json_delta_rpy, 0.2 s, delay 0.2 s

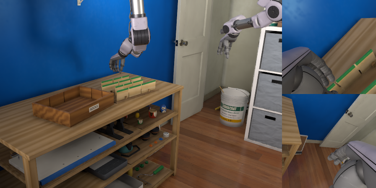R 220 -340 1048, 0 0 -100, 100 0 0, 96, tips 15 -12 123, 26 105 124, 5 106 125, -16 106 122, -40 102 103. L 433 279 901, 7 5 -100, -85 -52 -8, 17, tips 15 -31 124, 22 -63 125, 5 -63 125, -12 -64 122, -32 -65 109. Base. Camera -1380 350 1377, 94 -11 -33, -11 -99 2

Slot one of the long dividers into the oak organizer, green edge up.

{"base": {"forward": -2.2, "left": 4.9, "turn_left": -1.8}}
